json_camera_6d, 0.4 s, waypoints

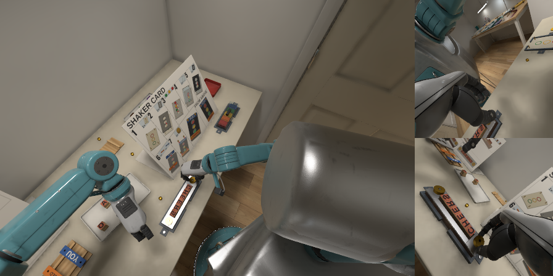R -56 155 709, -4 54 84, -97 -22 10, 7, tips 8 32 124, 20 63 125, 7 44 70. L -192 247 528, -4 59 81, -69 -60 41, 34, tips 15 -22 124, 24 -71 125, 6 -71 125. Base. Camera 1528, 4 -54 -84
{"right": {"position": [-0.056, 0.155, 0.709], "rotation": [-0.242, 0.809, -0.536, -0.969, -0.225, 0.099], "gripper": 0.007, "thumb": [0.008, 0.032, 0.124], "index": [0.020, 0.063, 0.125], "middle": [0.007, 0.044, 0.070]}, "left": {"position": [-0.192, 0.247, 0.528], "rotation": [-0.724, 0.539, -0.430, -0.689, -0.601, 0.406], "gripper": 0.034, "thumb": [0.015, -0.022, 0.124], "index": [0.024, -0.071, 0.125], "middle": [0.006, -0.071, 0.125]}, "base": [0.000, 0.000, 0.000]}

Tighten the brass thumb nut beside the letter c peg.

{"right": {"position": [-0.056, 0.156, 0.708], "rotation": [-0.242, 0.808, -0.537, -0.970, -0.224, 0.099], "gripper": 0.011, "thumb": [0.015, 0.027, 0.124], "index": [0.015, 0.067, 0.125], "middle": [0.007, 0.044, 0.071]}, "left": {"position": [-0.192, 0.247, 0.528], "rotation": [-0.724, 0.539, -0.430, -0.689, -0.601, 0.406], "gripper": 0.034, "thumb": [0.015, -0.022, 0.124], "index": [0.024, -0.071, 0.125], "middle": [0.006, -0.072, 0.125]}, "base": [0.000, 0.000, 0.000]}
